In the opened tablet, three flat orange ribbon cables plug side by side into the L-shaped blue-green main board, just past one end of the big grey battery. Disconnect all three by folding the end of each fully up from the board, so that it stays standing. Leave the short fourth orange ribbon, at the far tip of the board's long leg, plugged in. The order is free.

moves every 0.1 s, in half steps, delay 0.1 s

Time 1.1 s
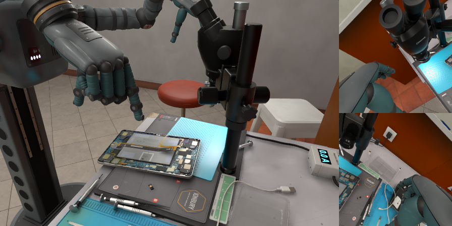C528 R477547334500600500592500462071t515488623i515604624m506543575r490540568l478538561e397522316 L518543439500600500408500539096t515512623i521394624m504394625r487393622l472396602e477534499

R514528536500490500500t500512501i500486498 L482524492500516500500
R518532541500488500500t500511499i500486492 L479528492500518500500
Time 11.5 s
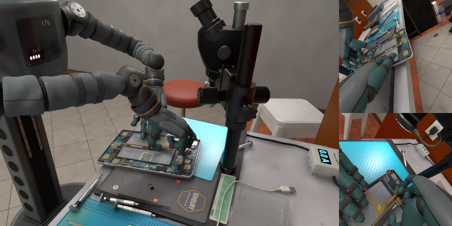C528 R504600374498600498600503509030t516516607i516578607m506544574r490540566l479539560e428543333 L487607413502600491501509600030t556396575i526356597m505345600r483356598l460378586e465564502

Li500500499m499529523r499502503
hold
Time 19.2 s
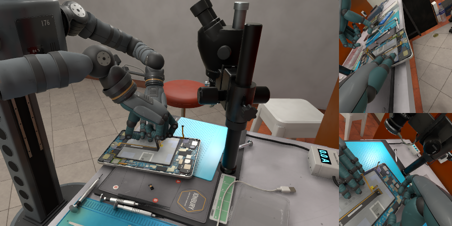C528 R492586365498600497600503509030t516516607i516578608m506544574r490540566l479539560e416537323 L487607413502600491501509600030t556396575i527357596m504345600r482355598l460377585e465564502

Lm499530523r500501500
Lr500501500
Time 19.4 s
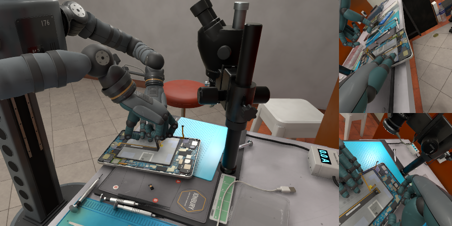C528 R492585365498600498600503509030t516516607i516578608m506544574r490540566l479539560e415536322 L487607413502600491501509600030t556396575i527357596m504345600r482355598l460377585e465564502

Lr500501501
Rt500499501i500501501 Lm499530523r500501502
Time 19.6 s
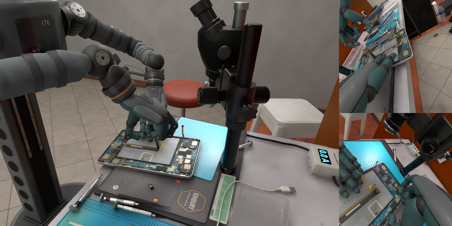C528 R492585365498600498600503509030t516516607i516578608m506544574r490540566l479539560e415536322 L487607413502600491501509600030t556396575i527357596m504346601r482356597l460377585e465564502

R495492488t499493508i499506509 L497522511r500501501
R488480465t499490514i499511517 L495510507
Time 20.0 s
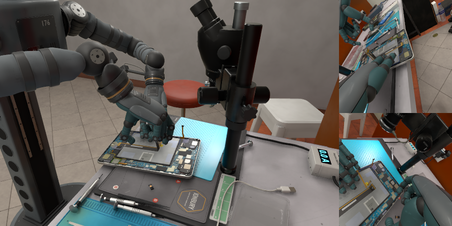C528 R490583360498600497600503509043t515507618i515589622m506544574r490540566l479539560e413535321 L487606412502600492501508600028t556396575i527357596m504349604r482357599l460377585e466564501

R486478461 L496484501m499524518e522486480
R494490484t502498501e490490495 L497478506m500522515
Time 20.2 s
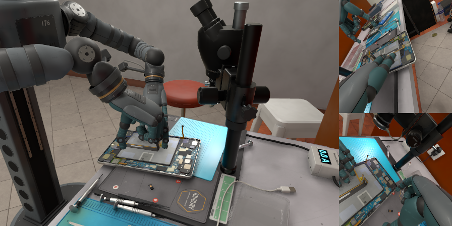C528 R488580354498600498600502509051t515502624i515593626m506544574r490540566l479539560e408534319 L487603411501600495500505600024t556396575i527357596m504357612r482356598l460377585e467564500

L498468513m500519512
Rt499499500 L498458515m501512507
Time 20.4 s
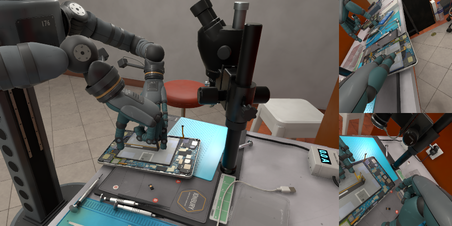C528 R488579353498600498600503509052t516501625i515593626m506544574r490540566l479539560e407533318 L487600411501600497500503600019t556396575i527357596m503368620r482356598l460377585e469562499

L499454523m501501501
L498454531m501480487
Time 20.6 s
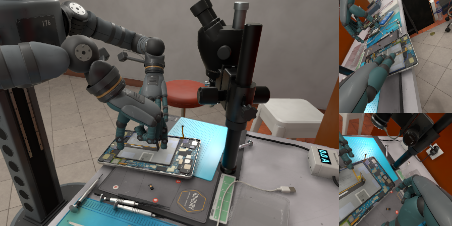C528 R488579353498600498600503509053t516500625i515593626m506544574r490540566l479539560e407533318 L487595413500600499500501600015t556396575i527357596m504376625r482356598l460377585e470559500

L498462540m500477484
L498474545m500482486
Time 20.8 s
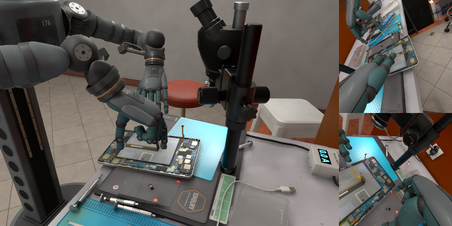C528 R488579353498600497600503509052t515500625i515593626m506544574r490540566l479539560e407533318 L487591417501600500500500600021t556396575i527357596m504364618r482356598l460377585e469557502

L498486534m500491492
L498494515m500493492
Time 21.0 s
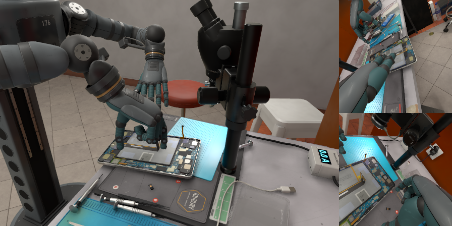C528 R488579353498600497600503509052t515500625i515593626m506544574r490540566l479539560e407533318 L487588422501600500500500600026t556396575i527357596m504353609r482356598l460377585e468554506

R499500501
hold
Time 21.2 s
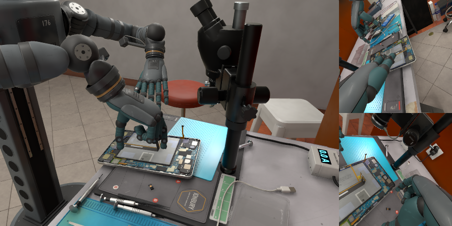C528 R488579353498600497600503509052t515500625i515593626m506544574r490540566l479539560e407533318 L487588423500600500500500600028t556396575i527357596m504349604r482356598l460377585e467553507

hold
hold
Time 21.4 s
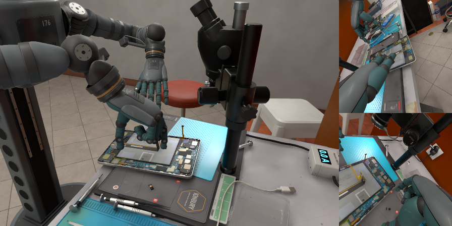C528 R488579353498600497600503509052t515500625i515593626m506544574r490540566l479539560e407533318 L487588423500600500500500600029t556396575i527357596m504347602r482356598l460377585e467553507

hold
hold
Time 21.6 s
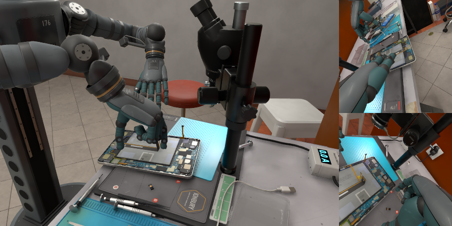C528 R488579353498600497600503509052t515500625i515593626m506544574r490540566l479539560e407533318 L487588423500600500500500600029t556396575i527357596m504347602r482356598l460377585e467553507

hold
hold
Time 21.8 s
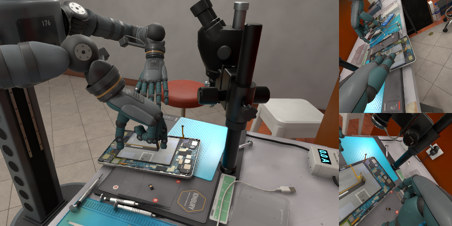C528 R488579353498600497600503509052t515500625i515593626m506544574r490540566l479539560e407533318 L487588423500600500500500600029t556396575i527357596m504347602r482356598l460377585e467553507

hold
hold
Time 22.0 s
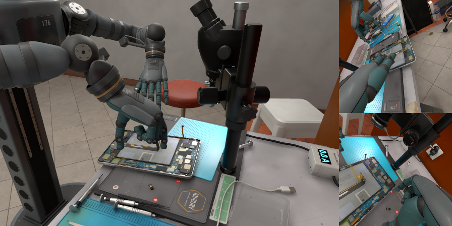C528 R488579353498600497600503509052t515500625i515593626m506544574r490540566l479539560e407533318 L487588423500600500500500600029t556396575i527357596m504347602r482356598l460377585e467553507

done
